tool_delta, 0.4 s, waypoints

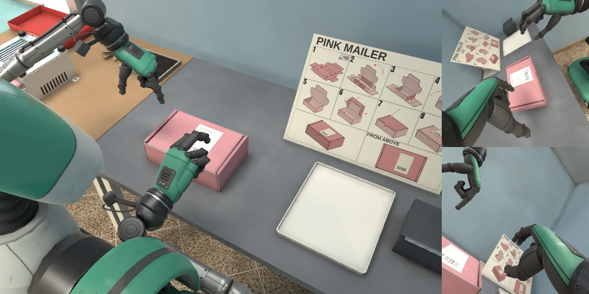R -74 596 551, 56 45 69, 19 -89 42, 55, tips 15 12 124, 23 82 125, 6 82 125, -10 40 66, -21 39 60. L -228 584 754, -13 99 4, -96 -14 25, 62, tips 15 6 124, 15 -99 125, 7 -43 74, -10 -40 66, -21 -39 60. Base. Camera 783, -4 72 69, 100 5 0

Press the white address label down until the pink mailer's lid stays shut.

R500500500500500500501t500500500i500500500m500500500r500500500l500500500 L468553494506501493501t499500501i500500500m500500500r500500500l500500499 B500500500
